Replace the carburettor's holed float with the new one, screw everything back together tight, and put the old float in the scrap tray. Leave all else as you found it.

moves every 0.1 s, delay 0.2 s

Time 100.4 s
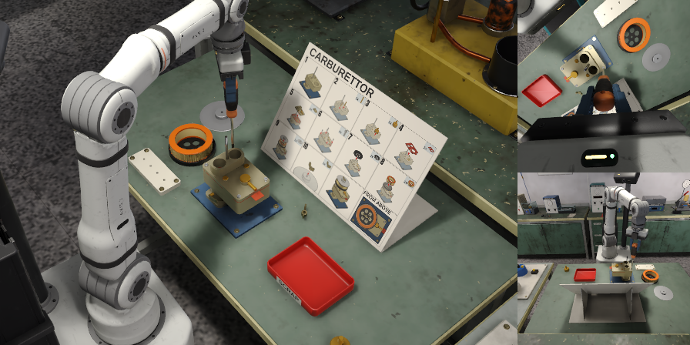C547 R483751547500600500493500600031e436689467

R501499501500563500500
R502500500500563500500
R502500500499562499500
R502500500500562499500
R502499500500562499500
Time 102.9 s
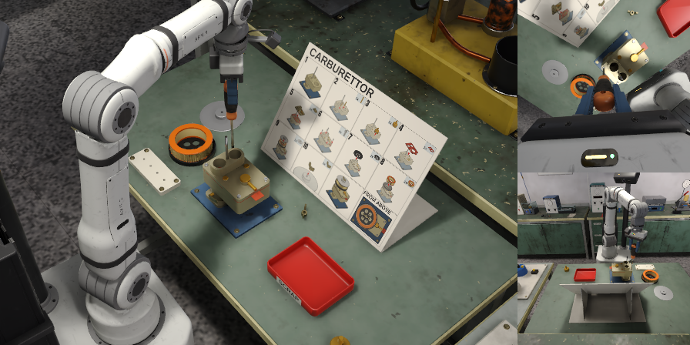C547 R485752547500600500514501401031e437690467

R499502502500437500500
R499502502500437500500
R499502501500437500500
R499502501501436500500
R499502501500436500500
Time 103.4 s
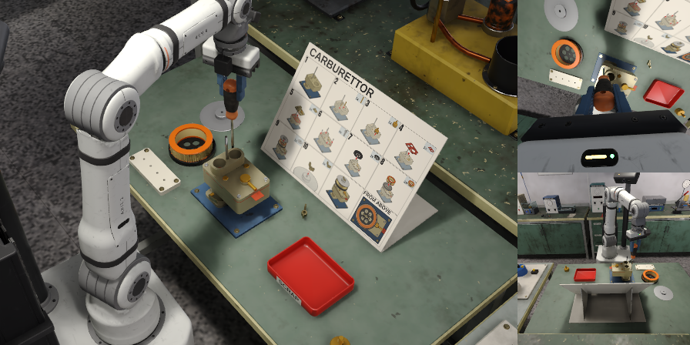C547 R485752548499600500594500466031e437690468

R498502500500436500500
R498502500501437500500
R498502499501437500500
R499502499501436500500
R499502499500436500500
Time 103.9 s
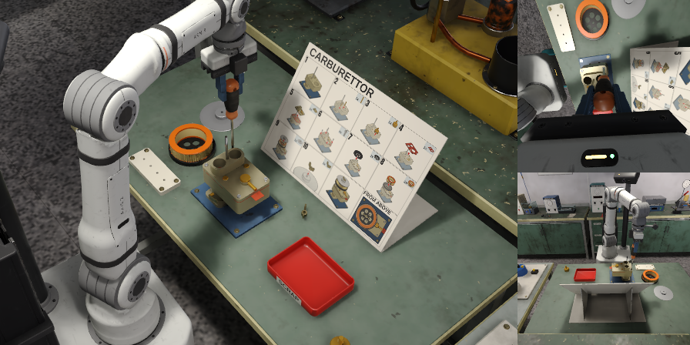C547 R484752548500600500575500567031e437690468

R500502499500436500500
R500502499500437500500
R500502498500437500500
R500502498501440501500
R501502499500460500500
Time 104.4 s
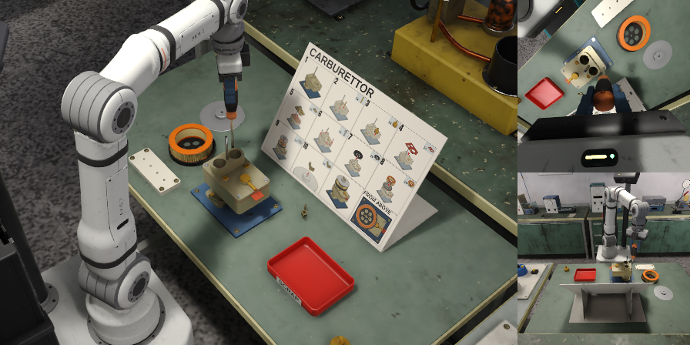C547 R483752547500600500476500597031e436690467

R500502500500483500500
R500502500500496500500
hold
hold
R500499501
